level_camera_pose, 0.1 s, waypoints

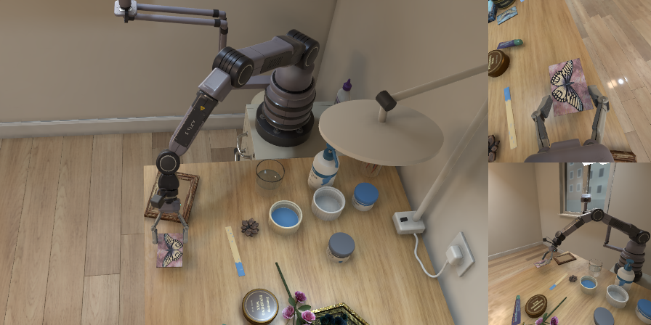R -96 1174 664, 6 74 -67, -100 3 -5, 63. Camera 1232, 6 79 62, 100 -8 0
R476794416506574433400503495063

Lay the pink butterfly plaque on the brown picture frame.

R474794428504574433400499493054
